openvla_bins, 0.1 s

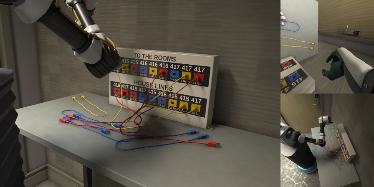R -228 -248 1051, 35 50 79, -93 24 26, 15, tips 15 26 124, 15 69 125, 6 43 74, -10 40 66, -21 39 60. Base. Camera 1219, 3 -97 -26

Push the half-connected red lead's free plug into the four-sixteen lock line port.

138 141 117 110 125 120 40 128 128 128 128 128 128 128 128 128 128 128 128 128 128 128 128 128 128
